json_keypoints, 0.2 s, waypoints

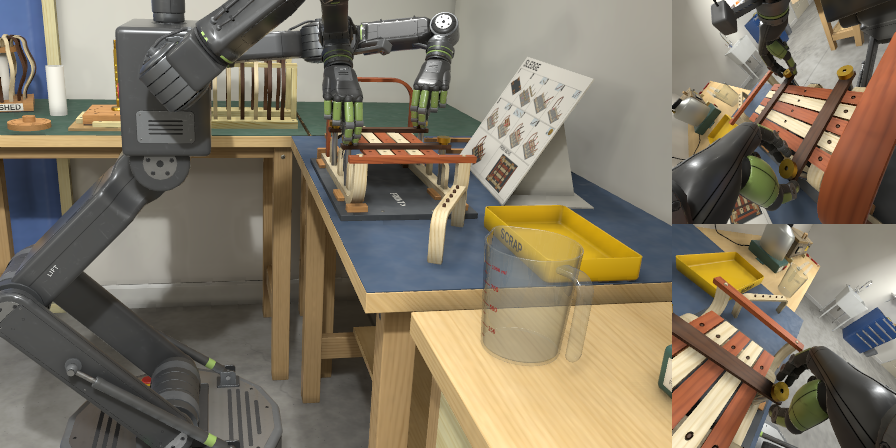R 374 -113 973, 0 0 -100, 2 -100 0, 33, tips 15 23 124, 24 71 125, 6 71 125, -10 40 66, -21 39 60. L 575 50 973, 0 0 -100, 48 88 -1, 33, tips 15 -23 124, 24 -70 125, 6 -71 126, -10 -40 66, -21 -39 60. Base. Camera 108 -1483 1264, 17 93 -33, 99 -17 4
{"right": {"points": [374.0, -113.2, 1093.1, 373.1, -86.7, 973.1, 374.0, -139.9, 973.1], "thumb": [14.6, 22.7, 124.4], "index": [23.9, 70.7, 125.3], "middle": [5.8, 71.0, 125.2], "ring": [-9.9, 40.3, 66.1], "little": [-21.0, 38.7, 59.9]}, "left": {"points": [575.3, 50.6, 1093.3, 587.6, 73.4, 973.2, 562.2, 26.8, 973.5], "thumb": [14.8, -22.7, 124.2], "index": [23.7, -70.5, 125.5], "middle": [6.3, -70.9, 125.7], "ring": [-9.9, -40.1, 66.1], "little": [-21.3, -38.9, 59.5]}, "base": [0.0, 0.0, 0.000]}

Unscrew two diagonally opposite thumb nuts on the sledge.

{"right": {"points": [375.7, -113.6, 1093.1, 374.8, -89.5, 973.1, 376.2, -137.8, 973.1], "thumb": [14.6, 26.7, 124.4], "index": [23.9, 67.7, 125.3], "middle": [6.8, 68.0, 125.2], "ring": [-9.9, 40.4, 65.5], "little": [-20.7, 38.6, 60.0]}, "left": {"points": [575.0, 50.6, 1093.8, 586.2, 71.6, 973.8, 563.3, 29.2, 973.9], "thumb": [14.8, -25.7, 124.2], "index": [23.7, -66.5, 125.5], "middle": [6.3, -67.0, 125.7], "ring": [-9.9, -40.3, 65.5], "little": [-21.0, -38.9, 59.6]}, "base": [-0.3, -0.6, 0.000]}
